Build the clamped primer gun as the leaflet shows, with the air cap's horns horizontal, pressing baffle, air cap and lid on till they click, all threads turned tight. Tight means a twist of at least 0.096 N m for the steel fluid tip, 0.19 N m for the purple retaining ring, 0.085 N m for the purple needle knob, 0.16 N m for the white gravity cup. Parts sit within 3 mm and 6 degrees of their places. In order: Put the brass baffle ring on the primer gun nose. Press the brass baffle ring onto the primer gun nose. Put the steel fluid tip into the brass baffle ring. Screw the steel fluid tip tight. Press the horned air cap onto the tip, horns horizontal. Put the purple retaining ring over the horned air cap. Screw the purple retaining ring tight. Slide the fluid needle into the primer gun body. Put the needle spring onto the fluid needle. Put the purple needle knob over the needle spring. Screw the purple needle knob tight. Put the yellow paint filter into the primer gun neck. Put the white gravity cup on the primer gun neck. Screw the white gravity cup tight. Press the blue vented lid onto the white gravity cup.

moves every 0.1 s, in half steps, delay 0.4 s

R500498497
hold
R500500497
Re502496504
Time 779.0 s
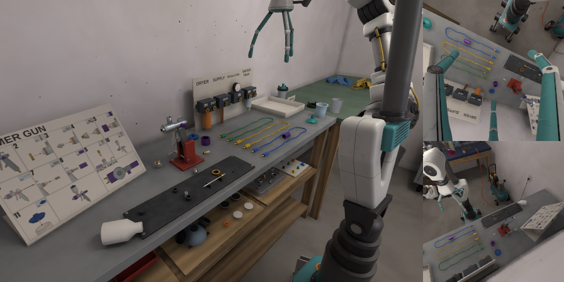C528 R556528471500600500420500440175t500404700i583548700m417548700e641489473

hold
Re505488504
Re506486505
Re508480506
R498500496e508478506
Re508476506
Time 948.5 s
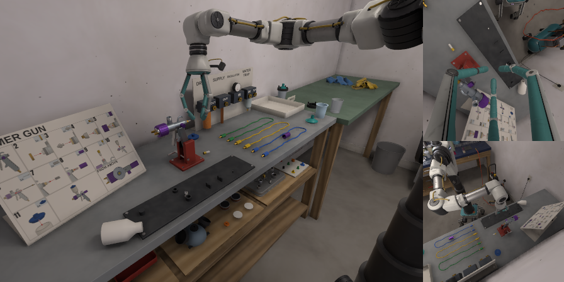C528 R480573430499597477470478407029t500479700i518510700m482511700e565515481

R481596408518438509500
R514620425517442508500
R535628441515448504500
R541626449512452504500
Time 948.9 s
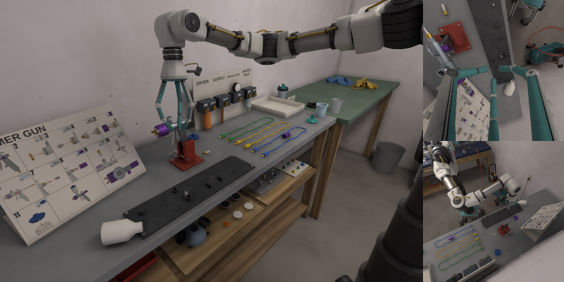C528 R465577413500599486502486401029t500479700i518510700m482511700e546523463

R541614456510456503500
R536600462510462503500
R526582472507474500500
R518564483504484501500
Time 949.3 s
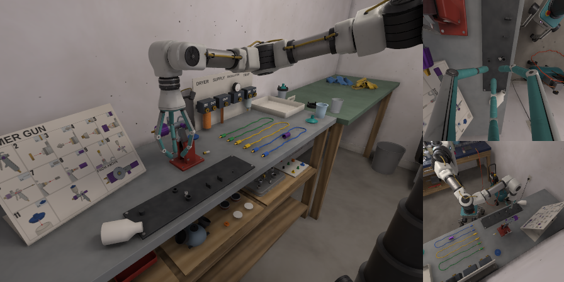C528 R467597402501600495532495405029t500479700i518510700m482511700e544531456

R510542490
R505520496
hold
hold
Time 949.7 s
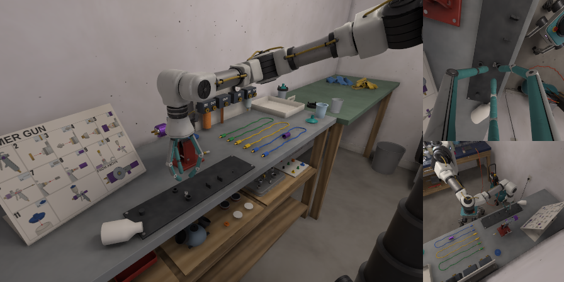C528 R472612398501600499548499412029t500479700i518510700m482511700e545537454

hold
hold
R504504498500496500500t500502499i498499499m502499499
R504514498500492500500t500506499i492496498m507496498
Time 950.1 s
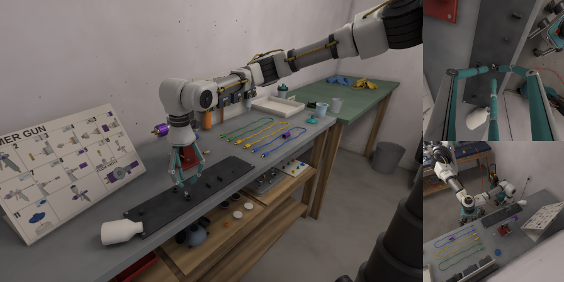C528 R472615397500600500549499413029t500479700i518510700m482511700e545538453

R502524497500488500500t500502500i498499500m502499500
R501530498502488501500t500501500i497499500m502499500
R501532498502490501500t500505498i493496498m507496498
R502532497t500500501i501500500m499500500
R504530498500496500500t500499501m498501501
R503526500
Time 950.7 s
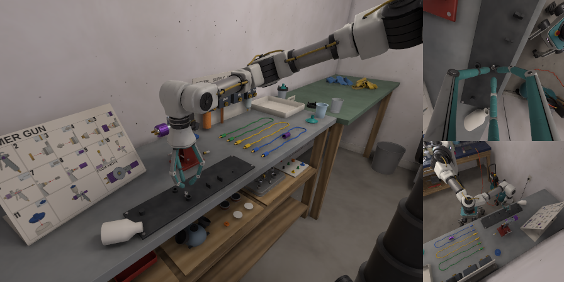C528 R472618397501600500553499415020t500483699i514508699m486508699e545539453

R503522500
R503516500
R504510498
hold
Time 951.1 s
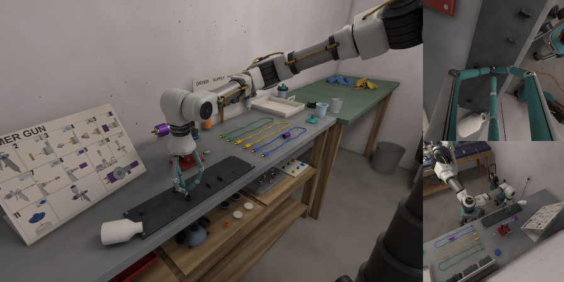C528 R472623397501600500556500417020t500483700i514508699m486508699e546541452

hold
hold
hold
Rt500505500i496498500m504498500
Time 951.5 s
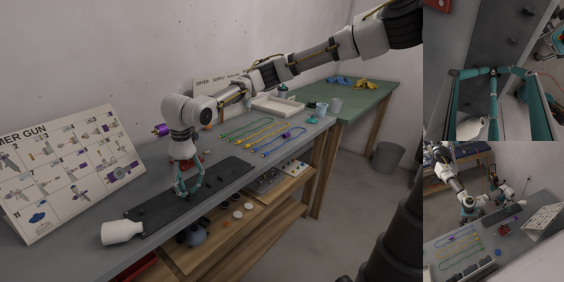C528 R472626397501600500556500417021t500483700i515508699m485509699e546542451

hold
Rt500505500m504498500
Rt500505500i496498500m504498500
Rt500505500m504498500
Rt500505500i497498501m505497500
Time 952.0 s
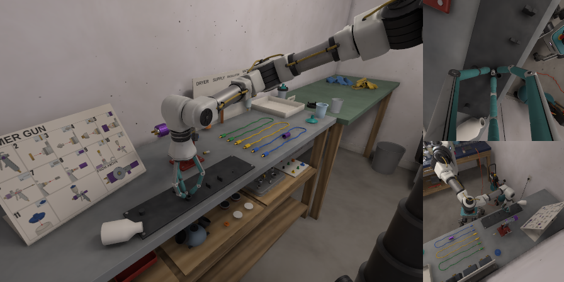C528 R472626397501600500556500417015t500486700i512507699m488507699e546542451

Rt500501499i499500500m502499499
Rt500505498i494497498m507497497
Rt500509496i489494495m512494495
hold
